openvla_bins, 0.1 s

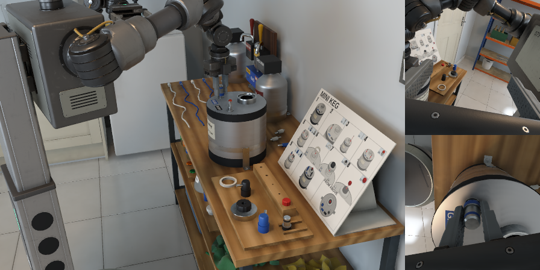R 66 -157 1651, 5 89 45, 85 -27 46, 24. L -234 -405 1603, 48 47 -74, -88 20 -44, 110. Camera 833, -5 -89 -45

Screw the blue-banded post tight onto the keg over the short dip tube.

128 129 128 130 161 145 0 128 128 128 128 128 128 255
